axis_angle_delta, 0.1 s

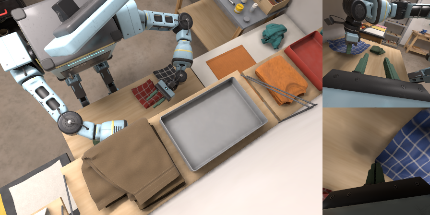R 592 71 819, 13 10 -99, 62 -79 0, 2. L 421 197 933, 16 -97 -20, -99 -16 1, 44. Base. Camera 750 -82 1988, -25 27 -93, 53 84 10

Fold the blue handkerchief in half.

right position: 0.0 0.0 0.0; rotation: -0.05 -0.12 -0.99 0.5; gripper: 0.0
left position: 0.0 0.0 -0.1
base: 0.0 0.0 0.0
